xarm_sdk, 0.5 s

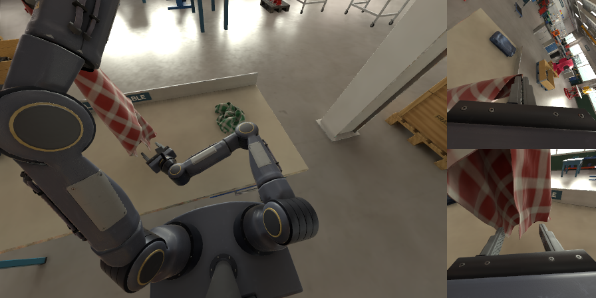R 466 240 991, 77 60 -21, 62 -79 0, 64. L 522 272 1484, 24 90 -36, 69 11 72, 2. Base. Head -12 57. Camera 42 -13 1570, 53 -11 -84, -20 -98 0
right.set_servo_cartesian([465.5, 239.6, 990.6, 179.1, -77.9, 39.0])
right.set_gripper_position(496)
left.set_servo_cartesian([522.2, 272.4, 1484.0, 116.8, -36.7, 148.5])
left.set_gripper_position(15)
base.move(0.0, 0.0, 0.0)
head.move(-11.6, 57.4)

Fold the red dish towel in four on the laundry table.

right.set_servo_cartesian([489.5, 257.5, 984.2, 177.5, -78.1, 40.6])
right.set_gripper_position(465)
left.set_servo_cartesian([522.0, 272.5, 1484.2, 116.7, -36.7, 148.6])
left.set_gripper_position(0)
base.move(0.0, -0.2, 0.0)
